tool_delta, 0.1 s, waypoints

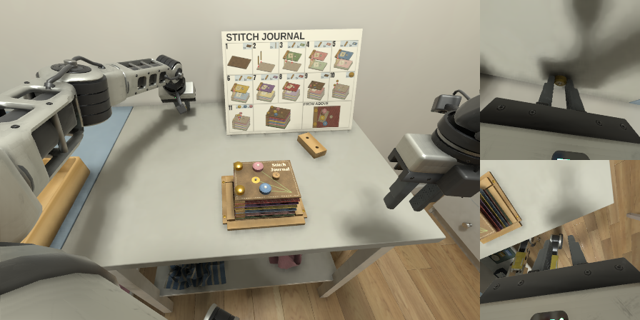R 271 293 190, 0 100 0, 99 0 -10, 31. L -210 421 686, -5 87 50, -99 0 -10, 22. Base. Head 25 46. Camera 439, 0 72 70, 100 0 0

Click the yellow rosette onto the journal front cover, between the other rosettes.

R500499500499501500501 L493494456501500500478 B500500500 E496499
